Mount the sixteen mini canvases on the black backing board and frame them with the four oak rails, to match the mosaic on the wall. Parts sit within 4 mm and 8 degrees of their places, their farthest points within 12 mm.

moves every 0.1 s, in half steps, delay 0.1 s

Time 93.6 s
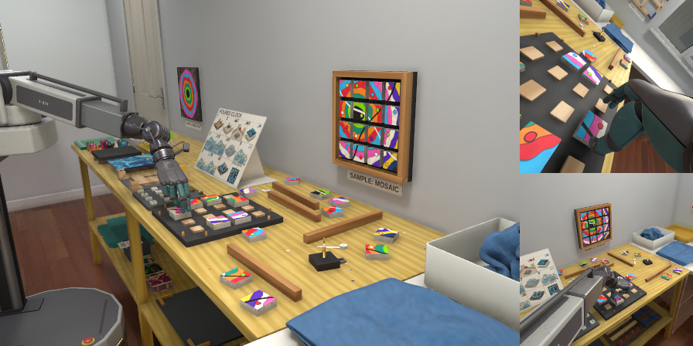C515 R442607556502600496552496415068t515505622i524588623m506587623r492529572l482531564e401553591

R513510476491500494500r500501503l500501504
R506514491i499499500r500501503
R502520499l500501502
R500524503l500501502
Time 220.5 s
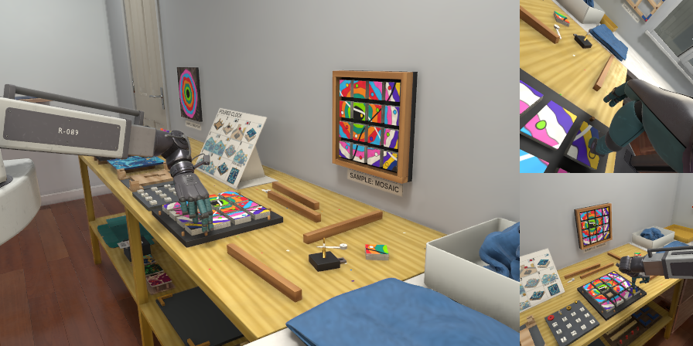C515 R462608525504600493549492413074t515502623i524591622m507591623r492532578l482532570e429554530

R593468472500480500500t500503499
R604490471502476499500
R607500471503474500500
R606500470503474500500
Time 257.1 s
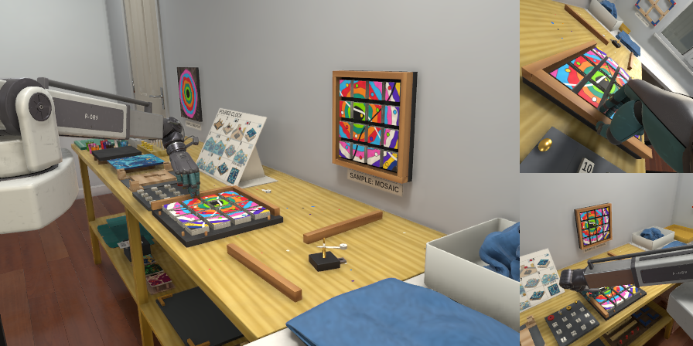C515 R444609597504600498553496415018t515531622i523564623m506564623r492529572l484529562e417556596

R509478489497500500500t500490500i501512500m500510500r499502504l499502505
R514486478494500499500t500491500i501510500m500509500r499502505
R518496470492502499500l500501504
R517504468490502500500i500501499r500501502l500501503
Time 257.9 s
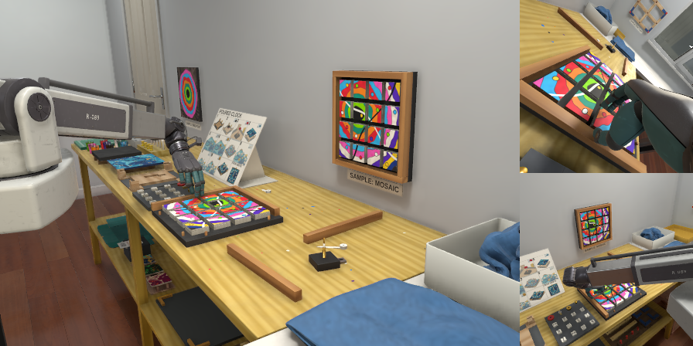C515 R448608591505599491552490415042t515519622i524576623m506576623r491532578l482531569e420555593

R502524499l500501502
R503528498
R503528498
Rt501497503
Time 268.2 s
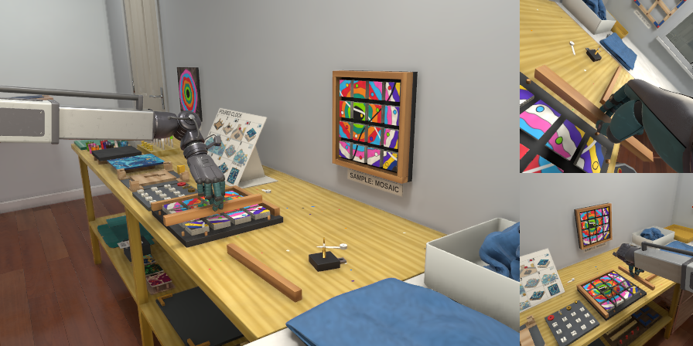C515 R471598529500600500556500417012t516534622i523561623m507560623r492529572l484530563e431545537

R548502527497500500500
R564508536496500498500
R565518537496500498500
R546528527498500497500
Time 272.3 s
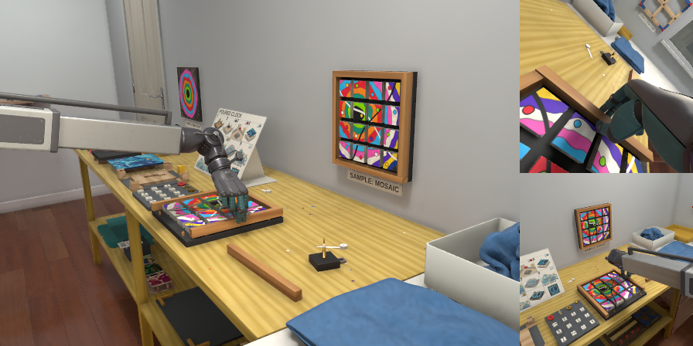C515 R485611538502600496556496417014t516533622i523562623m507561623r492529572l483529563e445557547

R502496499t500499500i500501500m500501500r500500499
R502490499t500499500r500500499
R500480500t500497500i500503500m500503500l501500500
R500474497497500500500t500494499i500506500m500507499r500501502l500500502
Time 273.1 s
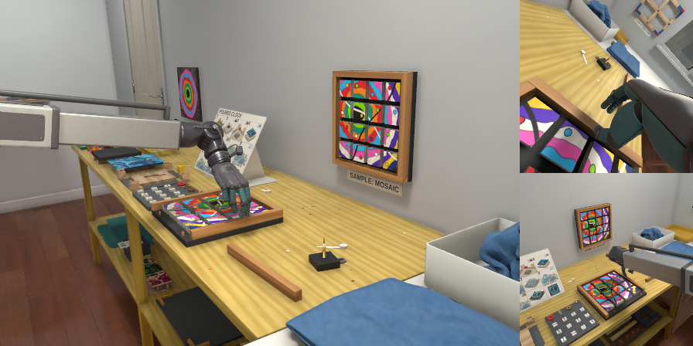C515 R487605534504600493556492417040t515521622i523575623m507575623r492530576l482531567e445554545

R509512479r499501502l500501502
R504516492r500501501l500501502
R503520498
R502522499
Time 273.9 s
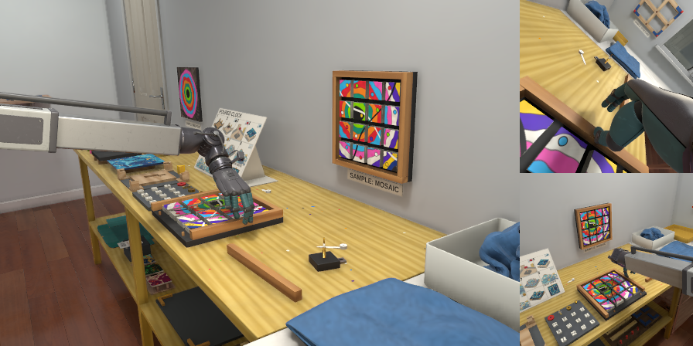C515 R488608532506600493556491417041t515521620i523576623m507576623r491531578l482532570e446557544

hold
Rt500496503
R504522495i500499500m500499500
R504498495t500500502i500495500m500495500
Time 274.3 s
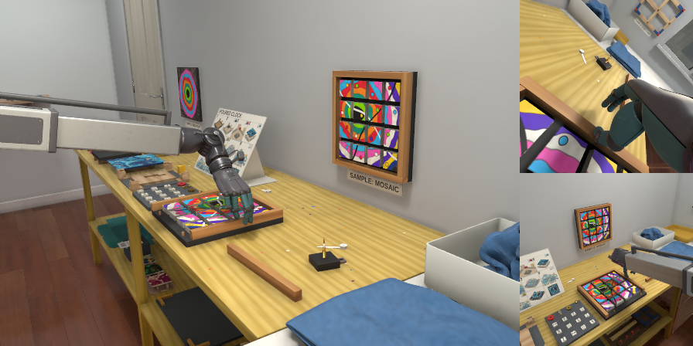C515 R488609532505600494556492417040t515521620i523576623m507576623r491531578l482532570e446557543

R504472492494496499500t500504501i500492500m500492500
R506456477496484498500t500509500i500496500m500496500
R505458462500472500500t500504500i500496500m500496500
R507478454501464502500t500503500i500497500m500497500
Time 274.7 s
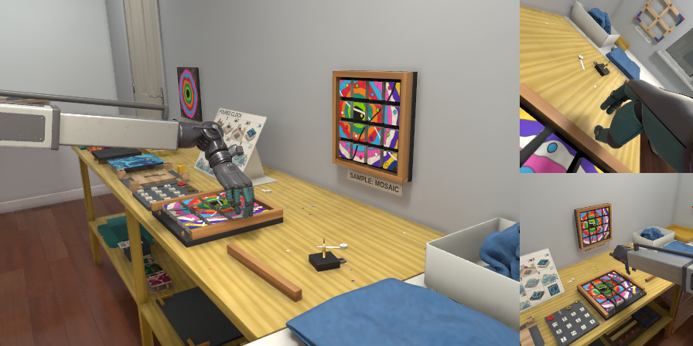C515 R489602529506600492562490422030t515525622i523570623m507570623r491531578l482532570e445553541

R511492453501462502500i500499500m500499500
R511498453503462500500t501513496i500494499m499494498r500499497l501499499
R511500453503464500500t500502500i500499500m500499500r500499500l500500501
R512500450501464502500t501505499i500497500m500497500r500500499l501500500
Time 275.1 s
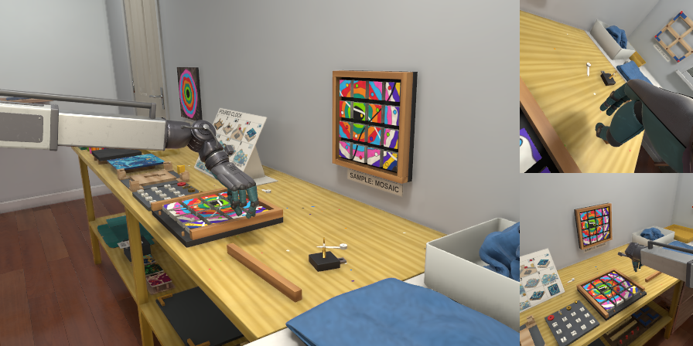C515 R492601518506600496583493445017t515533620i523565622m506565622r491531577l482532569e441549522

R510500451501462502500t501511497i499494499m500494499r500499496l501500498
R510500451501462502500t500499500i500501500m500501500r500501500l500500501
R511500453501464502500t499494502m500503501r500500501
R511500453501464502500l500501502
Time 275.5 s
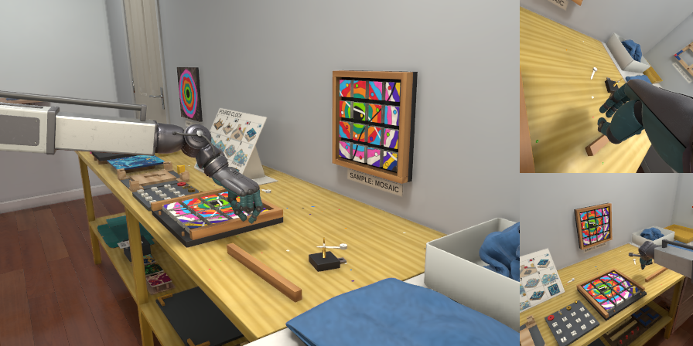C515 R493601509505600497594494467013t516536620i523564622m506563622r491531577l482532569e440549509

R510500451501462502500l500501501
R511500453501462502500
R511500453501464502500
R511500453501464502500
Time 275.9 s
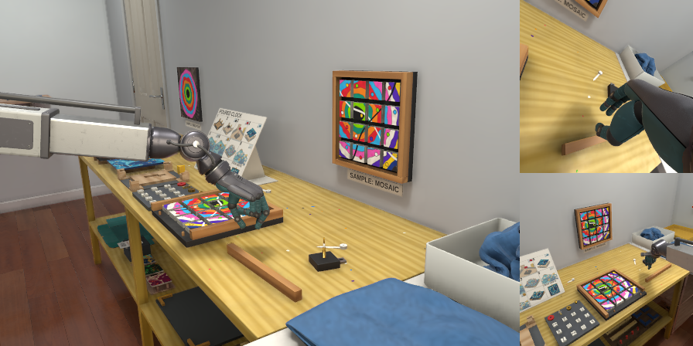C515 R496601499504600499600496495023t515529622i523567623m506567623r491531578l481533570e441548493

R511500453500462503500
R511500453500462503500
R511500453500462503500
R511500453500462503500
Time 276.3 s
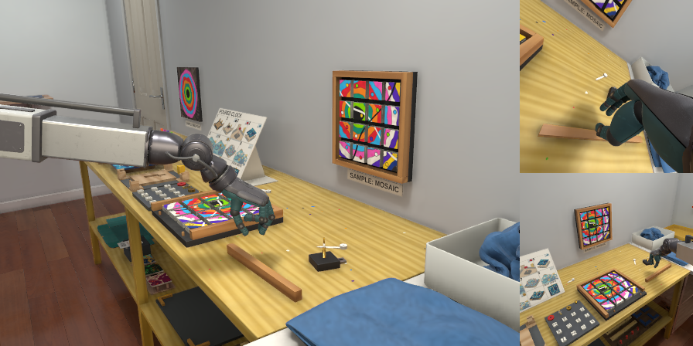C515 R498601489502600500597498522023t515529622i523567623m506567623r491531578l481533570e445548478

R511502453500464503500
R511512456498464501500
R511524460498468501500
R508536473498478501500
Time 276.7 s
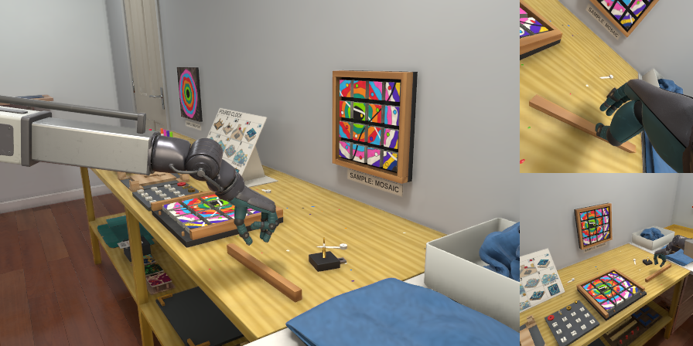C515 R500602480501600500588499548023t515529622i523567623m506567623r491531578l481533570e451548464

R503540483500488503500
R501526494
R500510497500498500500
hold
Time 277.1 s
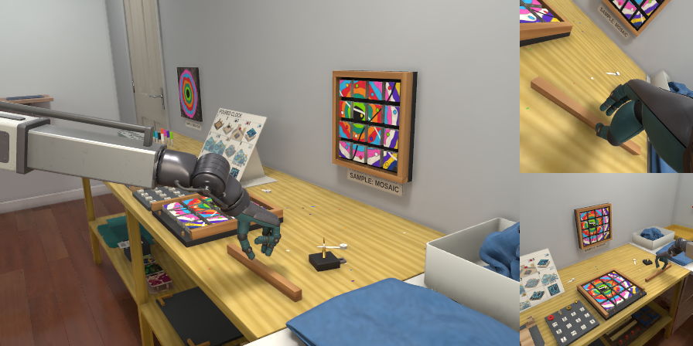C515 R501609477500600500584500555023t515529622i523567623m506567623r491531578l481533570e455554459

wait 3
R501500502
hold
hold
R500500500
hold
hold
R501512502
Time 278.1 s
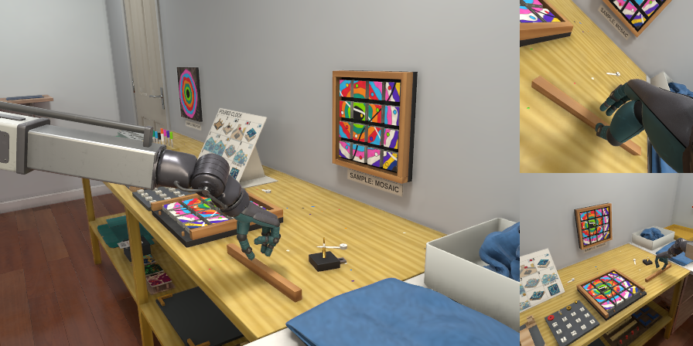C515 R500609477500600500583500555023t515529622i523567623m506567623r491531578l481533570e454554459

R500526503
R500530503
R500528500
R502520499
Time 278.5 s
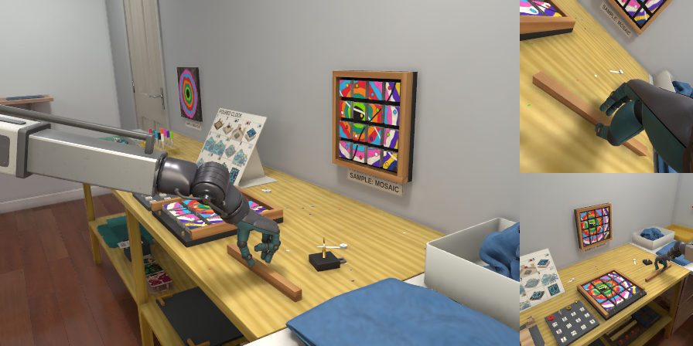C515 R500614477500600500583500555023t515529622i523567623m506567623r491531578l481533570e454559459

R502512499
R500506500
hold
hold
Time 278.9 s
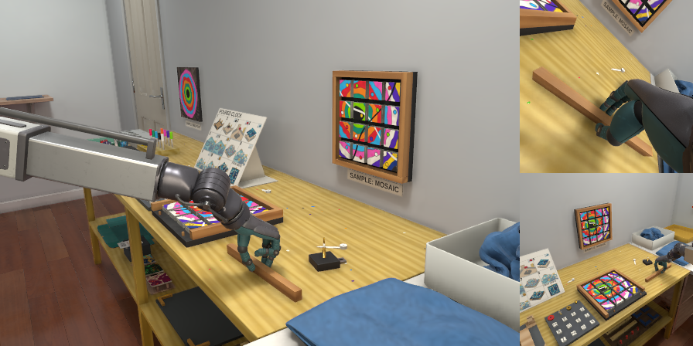C515 R500616477500600500583500555023t515529622i523567623m506567623r491531578l481533570e455561459

hold
Rt500504500i500499500m500496500
Rt500506500i500497500m500495500
Rm500495500
Rt500505500i500497500m500495500
Rt500500499i500497500m500499500
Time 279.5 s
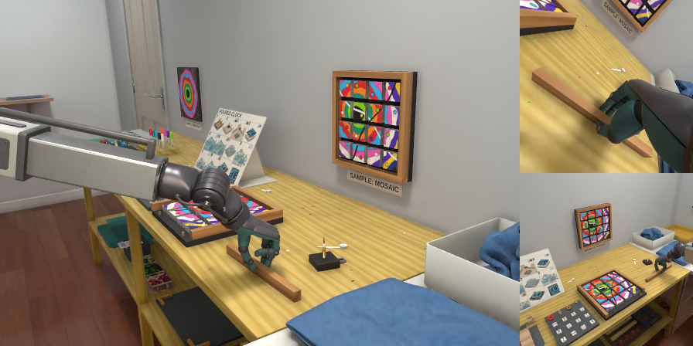C515 R500616477500600500583500555016t515532622i523564623m506563623r491531578l481533570e454561459

Ri500497500
Rt500500499i500496499m500500499
Rt501507499i500499500m500495499r500500499l501500500
Rt502516495i499496499m499491497r500499496l501499498
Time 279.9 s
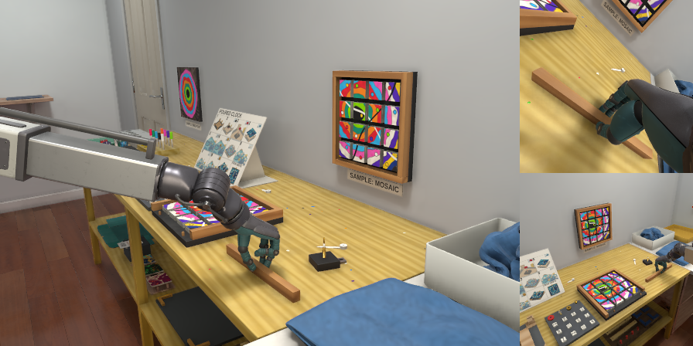C515 R500616477500600500583500555016t515531622i524562623m506563623r491531578l481533570e454561459

Rt503523491i499492498m499488495l502499496
Rt503523490i498490497m499487494r500499496
Ri499489497r500499496l502500496
Rr500499496l501499496
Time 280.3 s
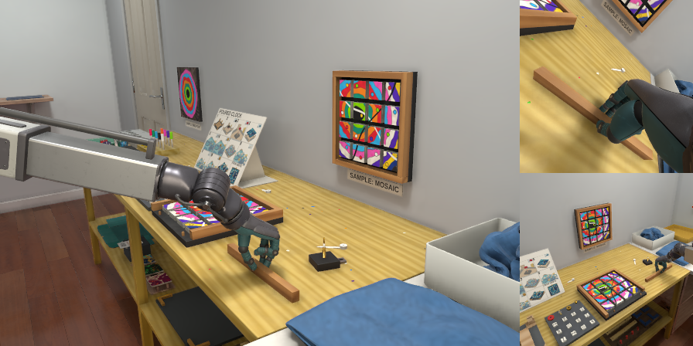C515 R500616477500600500583500555013t515534622i523562623m506561623r492530575l483532567e454561459

Rr500499496l501499496
Rr500499496l501499496
Rl501499501
hold
Rm499487494
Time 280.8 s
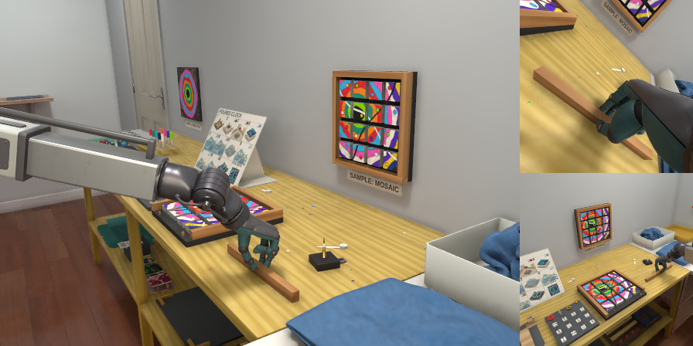C515 R500616477500600500583500555012t515534622i524562623m506561623r492529571l484530562e454561459

hold
Rl501500502
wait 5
R500472500
R498444504
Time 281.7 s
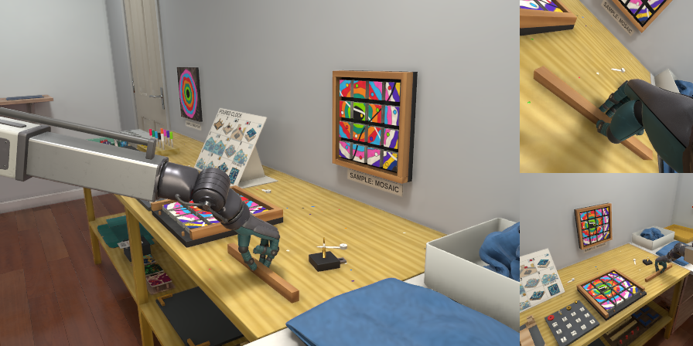C515 R500616477500600500583500555012t515534622i524562623m506561623r492529571l484529563e454561459

R485426518
R468424535
R450444555
R438468568
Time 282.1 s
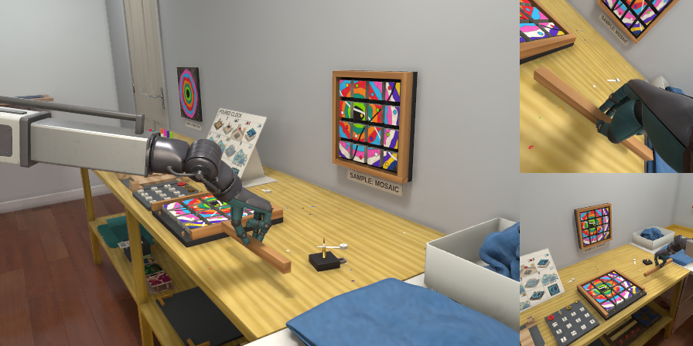C515 R495600482500600500583500555012t515534622i524562623m506561623r492529571l484529563e451548463

R434486573502500499500
R431496576
R431502576
R431500576500500500500
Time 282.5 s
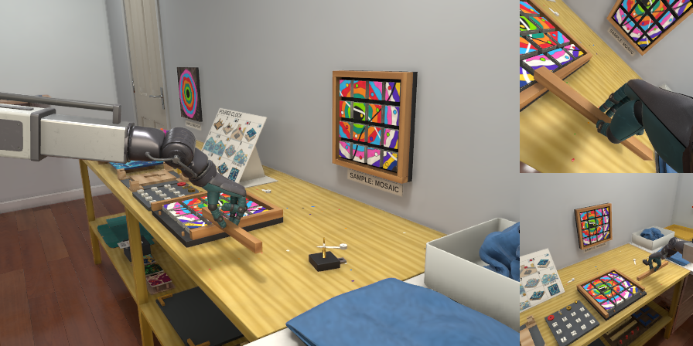C515 R479598501501600500584499555012t515534622i524562623m506561623r492529571l484529563e432545479

R431500576
R431500576502500499500
R431500576
R431500576
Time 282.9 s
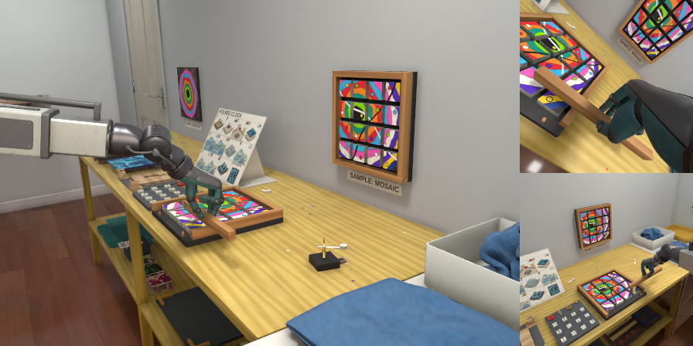C515 R465598515502600500584498555012t515534622i524562623m506561623r492529571l484529563e421545489

R431500576
R431498576502500499500
R431498576
R433500574
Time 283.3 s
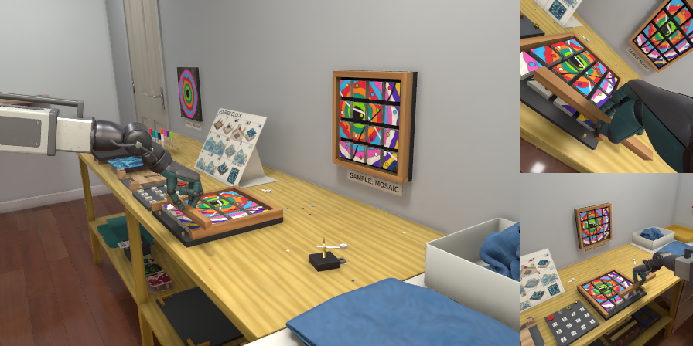C515 R450598532503600500584497554012t515534622i524562623m506561623r492529571l484529563e406544502

R436508569
R445516561503502500500
R463526541
R482532520
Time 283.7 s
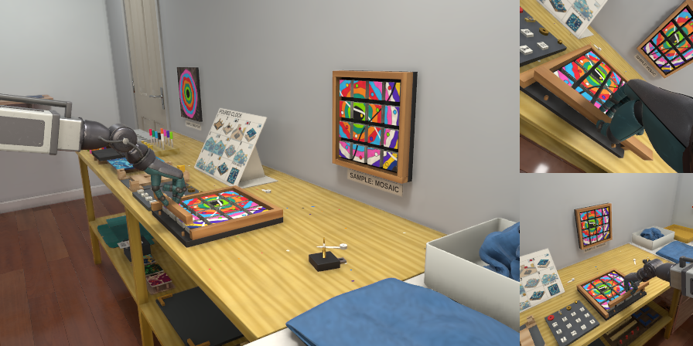C515 R437600546503600501584497554012t515534622i524562623m506561623r492529571l484529563e393546514

R495522506
hold
hold
hold
hold
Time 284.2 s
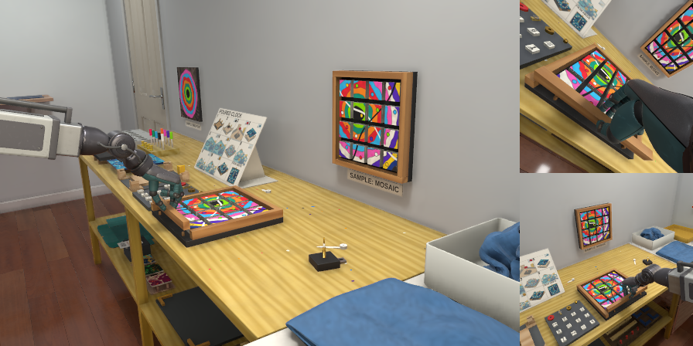C515 R435604548503600501584497554012t515534622i524562623m506561623r492529571l484529563e391549516

hold
R505498497
hold
hold
hold
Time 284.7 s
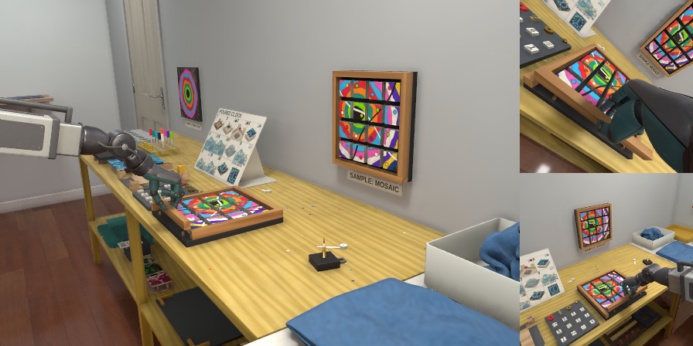C515 R435604548503600501584497554012t515534622i524562623m506561623r492529571l484529563e392549515

R500500493500498500500
R498502487
R500506490
R502510496
R503512498
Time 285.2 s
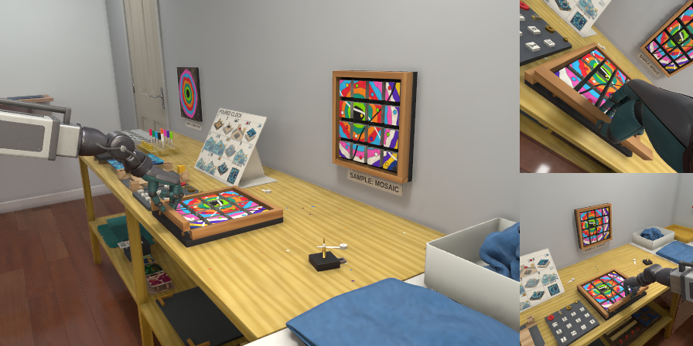C515 R435605546503600501584497554012t515534622i524562623m506561623r492529571l484529563e391550514

R500512497
R500510497
R502508499
hold
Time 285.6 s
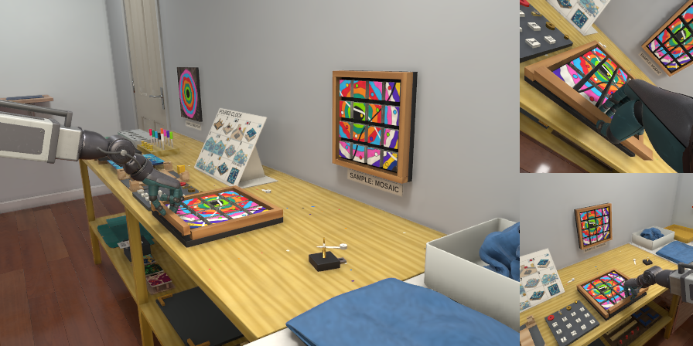C515 R435607546503600501584497554012t515534622i524562623m506561623r492529571l484529563e391552514

R502502499
hold
hold
R502500503
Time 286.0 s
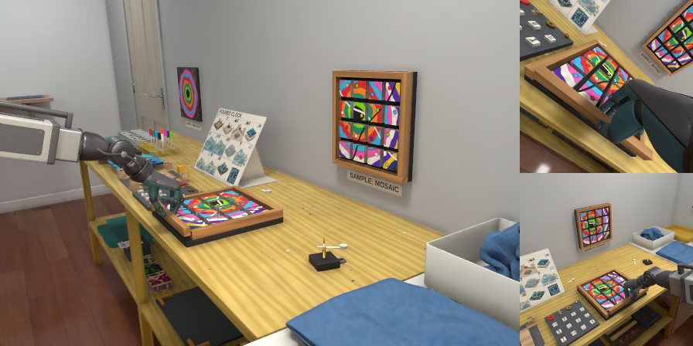C515 R435608546503600501584497554012t515534622i524562623m506561623r492529571l484529563e392552514

R505502507
R505502507
R503504505
R501504502
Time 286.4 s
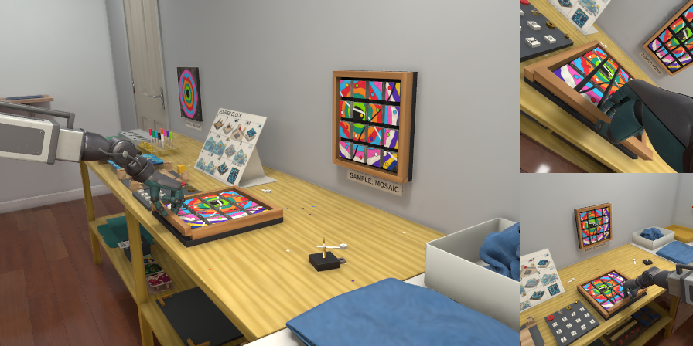C515 R436608547503600501584497554012t515534622i524562623m506561623r492529571l484529563e392553515

R502506499
R502506499
R502506499
R502506499
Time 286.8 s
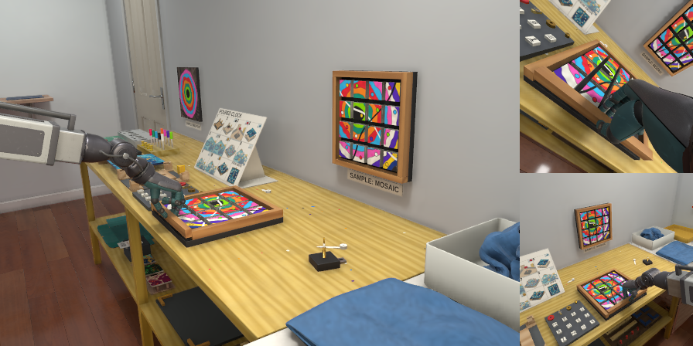C515 R436610548503600501584497554012t515534622i524562623m506561623r492529571l484529563e392554515

R502510499
hold
hold
hold
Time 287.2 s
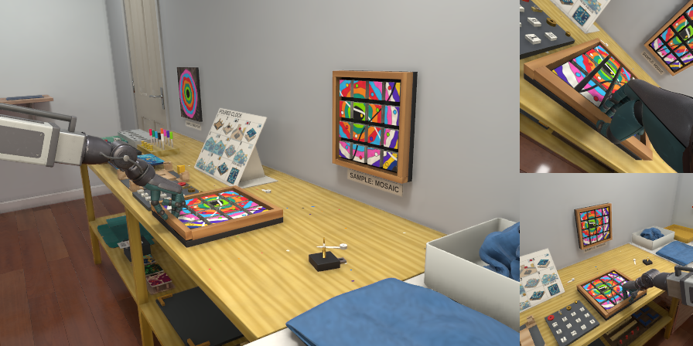C515 R436611548503600501584497554012t515534622i524562623m506561623r492529571l484529563e392555515

Rt501511496i499495499m500493497r500500499l500500501
R502502499t500499500i500499500m500499500r500500501l501500500
Ri500501500m500501500r500500499l501500500
R502498499r500500499l501500500
R500494497t500500499i500501500m500501500r500500499l499500500
R500490497i500501500m500501500l500500501
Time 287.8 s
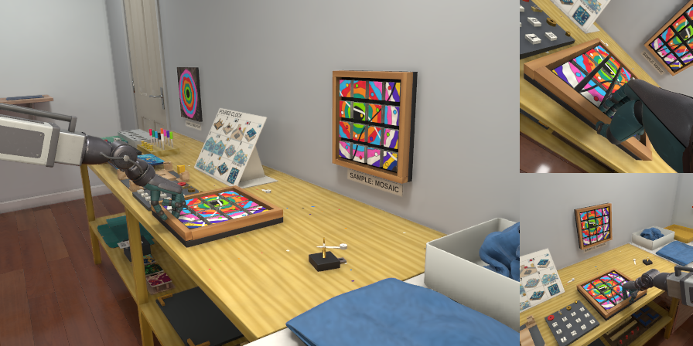C515 R436611548503600501584497554016t515532622i524563623m506563624r492529571l484529562e392555516

R502482499t500495500i500505500m500505500r499500500
R504476499t500492500i500509500m500509499r500501503l500502504
R512478504503500498500t500489500i500512500m500511499r499502504l500501504
R523486508504500495500t500491500m500509499r500502504
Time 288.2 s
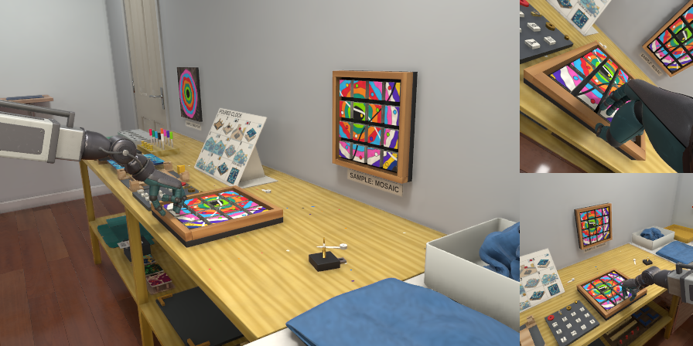C515 R436607548503600502584496554028t515526622i524570623m506570623r492529573l483530564e392552515

R531494513505500494500m500505500r500501503l500501503
R532504511507500493500i499501500
R521512505l500501502
R507516500l500501502
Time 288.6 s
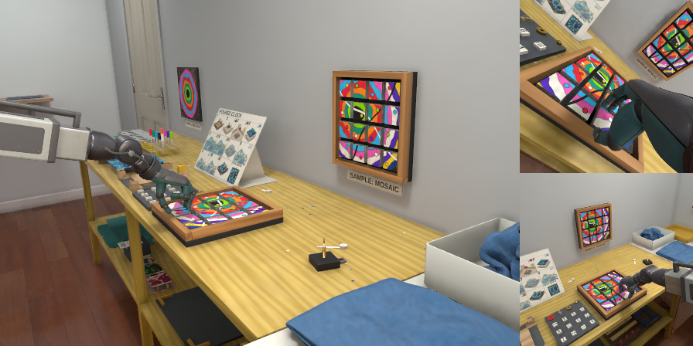C515 R442607550508600506584490554042t515519622i524577623m506576623r492531577l483531568e396553516

R502518499r500500501
R502522499l500501502
R502524499t500500501
R503528500
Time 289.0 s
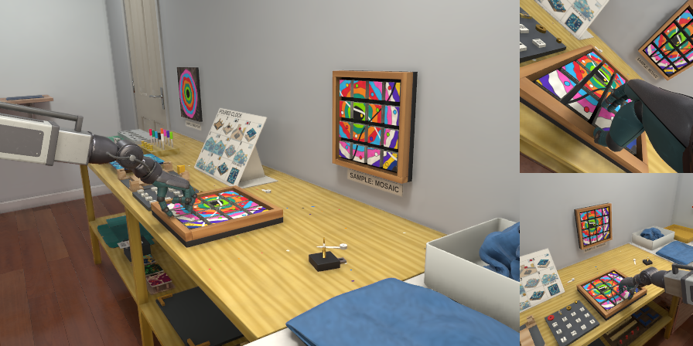C515 R442609550508600506584490554041t515521620i523576623m506576623r492531578l483532570e396555517

R504528499
R506526501500500497500t500497503l500500501
R506526501
Rt500496504
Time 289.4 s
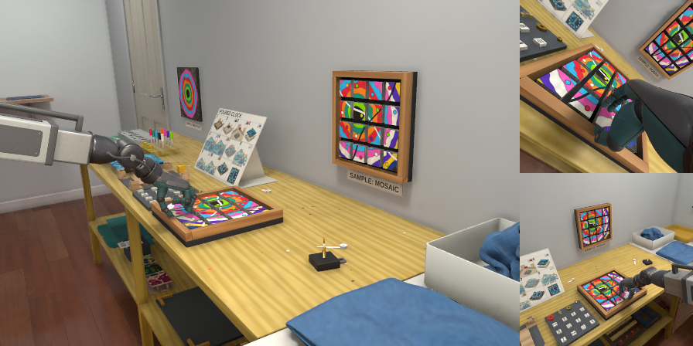C515 R442609550507600505584492554040t515521620i523576623m506576623r492531579l482532570e397555517

R504522502t500492504i500503500m500503500
R504500502t500486504i500507500m500507500
R504472499t500481503i500510500m500510500
R504436492t500476500i500510500m500511500
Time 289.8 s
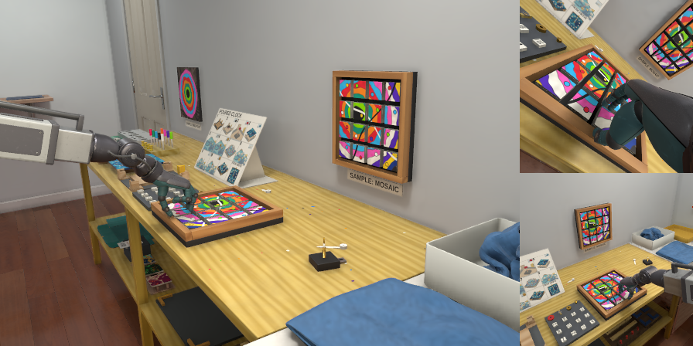C515 R442608551507600505584492554051t515515623i523581623m506581623r492531579l482532570e397555517

R505408482t500486498i500511499m500511500
R513404469i500511498m500511500
R520410459498500501500t500496499i500511498m500511500
R527422444t500494500i500510497m500511500
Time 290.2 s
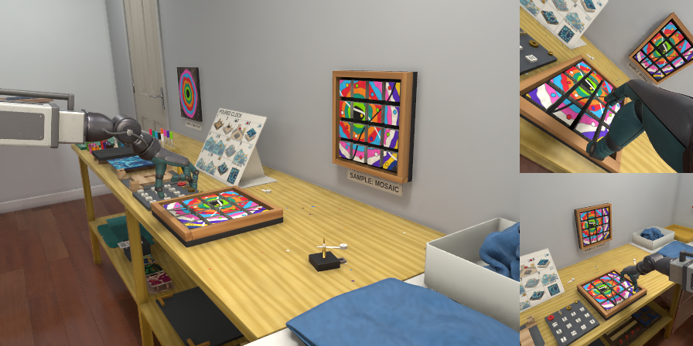C515 R444589546508600505584490554083t515497622i524595622m506595623r492531579l482532570e397541513

R532434431498500504500t500494500i500507498m500509500
R537454420498500504500
R541472412498500504500t500498500
R542488407498500504500
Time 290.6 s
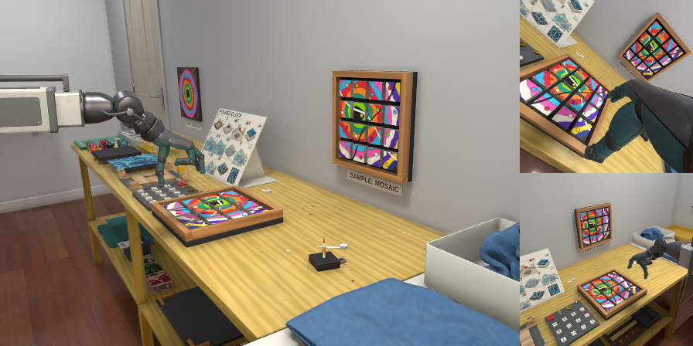C515 R452576528505600504584493554093t515490622i524603619m506605623r492531579l482532570e404528499

R542496407496500505500
R542502407
R542502407498500504500
R540502411496500505500
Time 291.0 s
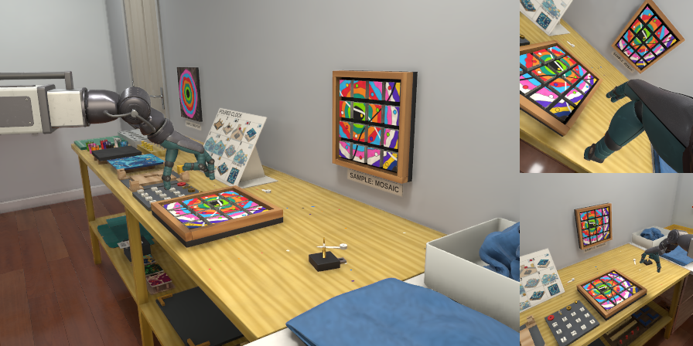C515 R459576511503600502584496555093t515490622i524603619m506605623r492531579l482532570e411527487

R536500419
R528500436497502502500
R521500453
R513502476498500501500
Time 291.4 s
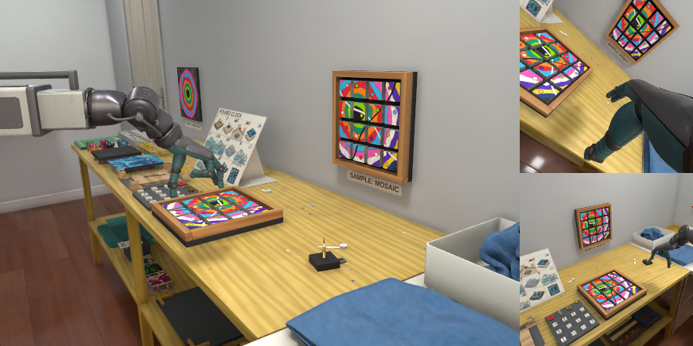C515 R466576495500600501584499555093t515490622i524603619m506605623r492531579l482532570e419526474

hold
hold
hold
hold
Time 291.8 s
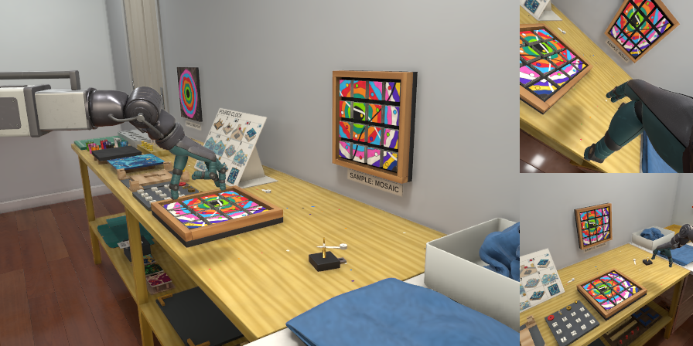C515 R467576493500600500584500555093t515490622i524603619m506605623r492531579l482532570e421526472

hold
R501500502
hold
hold
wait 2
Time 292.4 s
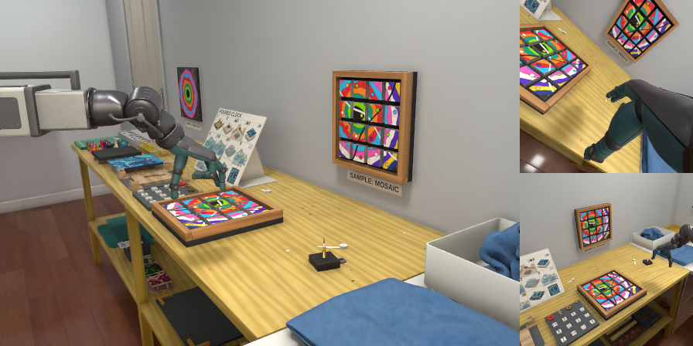C515 R467576493500600500584500555093t515490622i524603619m506605623r492531579l482532570e420526472

hold
hold
hold
hold
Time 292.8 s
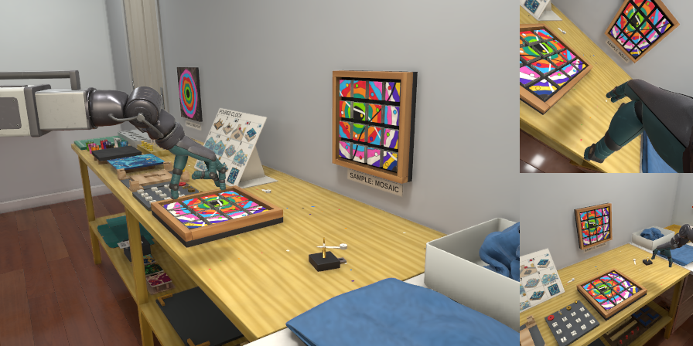C515 R467576493500600500584500555093t515490622i524603619m506605623r492531579l482532570e420526472

hold
hold
hold
hold
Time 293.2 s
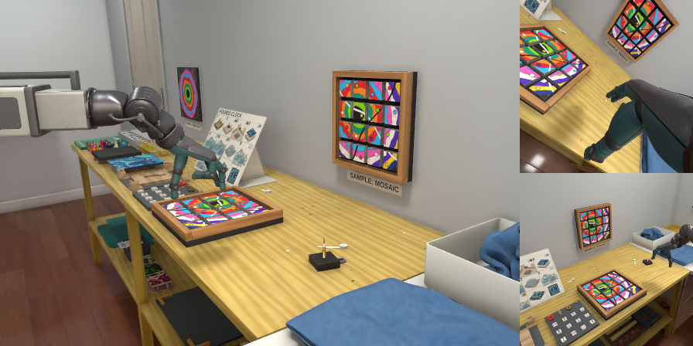C515 R467576493500600500584500555093t515490622i524603619m506605623r492531579l482532570e420526472

done
